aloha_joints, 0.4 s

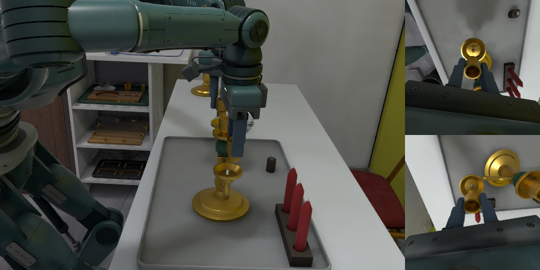R joints 122 54 -121 91 -71 86 -152, 489 -329 217, 0 0 -100, -5 100 0, 29. L joints 109 -12 -105 53 -64 87 124, 491 -110 217, 0 0 -100, 89 -46 0, 29. Torso joints 327. Base. Camera 372 -948 519, 8 91 -41, 100 -7 4
[1.901, -0.209, -1.836, 0.930, -1.111, 1.514, 2.172, 0.26, 2.136, 0.936, -2.113, 1.581, -1.244, 1.498, -2.646, 0.27, 0.327, 0.000, 0.000, 0.000]

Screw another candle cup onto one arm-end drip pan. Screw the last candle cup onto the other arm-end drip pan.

[1.878, -0.176, -1.853, 0.968, -1.129, 1.483, 2.170, 0.19, 2.122, 0.966, -2.121, 1.633, -1.270, 1.470, -2.622, 0.19, 0.327, 0.000, 0.000, 0.000]
